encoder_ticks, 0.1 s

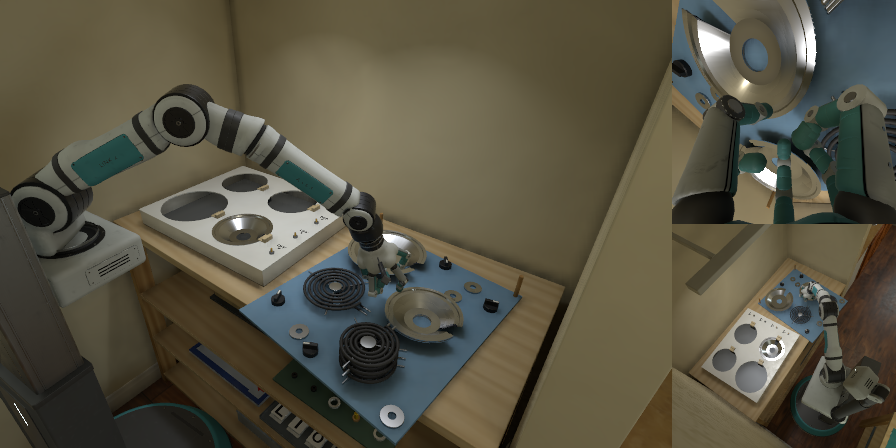R joints 56 53 74 16 33 -143, 505 -597 92, 32 -21 -92, 28 95 -12, 32, tips 0 -35 146, 26 -8 108, 11 14 146, -11 16 146, -26 -8 108. Torso joints 773. Base. Camera -279 -901 761, 74 44 -51, 52 -85 2
2687,2655,2888,2229,2418,419,32,0,-35,146,26,-8,108,11,14,146,-11,16,146,-26,-8,108,773,0,0,2048

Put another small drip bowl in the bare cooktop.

2725,2742,2734,2259,2472,383,33,0,-35,147,26,-9,109,10,15,146,-12,16,146,-26,-8,108,772,0,0,2048
